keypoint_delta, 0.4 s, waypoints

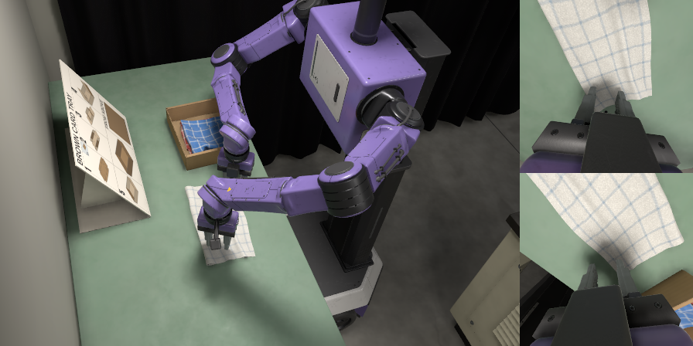R 2 1144 947, 0 100 -3, -98 0 20, 37. L -34 1145 752, 1 100 4, 98 0 -20, 37. Base. Camera 1185, 5 75 66, 100 -7 0

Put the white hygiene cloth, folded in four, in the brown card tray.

R525499465485500477509499526 L455499532492500472515500521 B500500500
